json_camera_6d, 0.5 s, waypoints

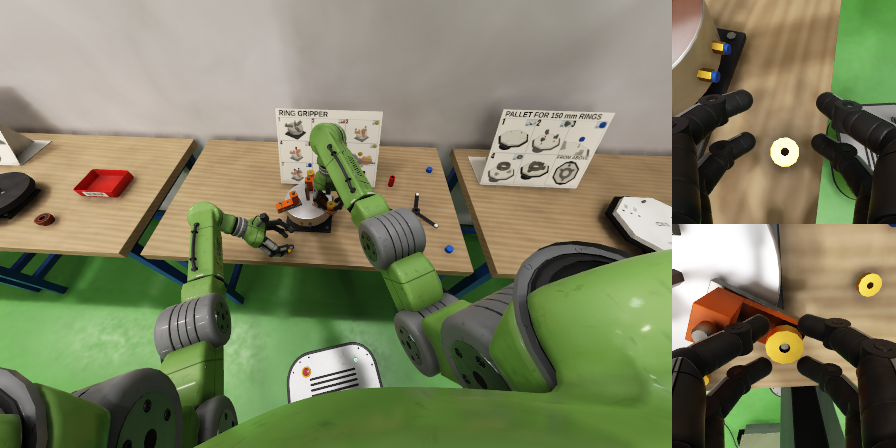R -18 -72 775, 1 56 83, 100 7 -6, 20, tips 19 -17 146, 18 18 147, -18 18 147, -18 -18 146. L -167 57 766, 74 29 60, 13 82 -56, 46, tips 18 31 147, 18 -31 147, -18 -31 147, -18 31 147. Base. Camera 741, 0 -56 -83
{"right": {"position": [-0.018, -0.072, 0.775], "rotation": [0.090, -0.824, 0.559, 0.996, 0.072, -0.055], "gripper": 0.020, "thumb": [0.019, -0.017, 0.146], "index": [0.018, 0.018, 0.147], "middle": [-0.018, 0.018, 0.147], "ring": [-0.018, -0.018, 0.146]}, "left": {"position": [-0.167, 0.057, 0.766], "rotation": [0.656, -0.490, -0.574, 0.126, 0.821, -0.557], "gripper": 0.046, "thumb": [0.018, 0.031, 0.147], "index": [0.018, -0.031, 0.147], "middle": [-0.018, -0.031, 0.147], "ring": [-0.018, 0.031, 0.147]}, "base": [0.000, 0.000, 0.000]}

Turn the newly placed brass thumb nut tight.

{"right": {"position": [-0.018, -0.074, 0.771], "rotation": [-0.612, -0.656, 0.442, 0.791, -0.508, 0.342], "gripper": 0.019, "thumb": [0.019, -0.017, 0.146], "index": [0.018, 0.018, 0.147], "middle": [-0.018, 0.018, 0.147], "ring": [-0.018, -0.018, 0.146]}, "left": {"position": [-0.167, 0.057, 0.766], "rotation": [0.657, -0.490, -0.573, 0.126, 0.821, -0.557], "gripper": 0.046, "thumb": [0.018, 0.031, 0.147], "index": [0.018, -0.031, 0.147], "middle": [-0.018, -0.031, 0.147], "ring": [-0.018, 0.031, 0.147]}, "base": [0.000, 0.000, 0.000]}
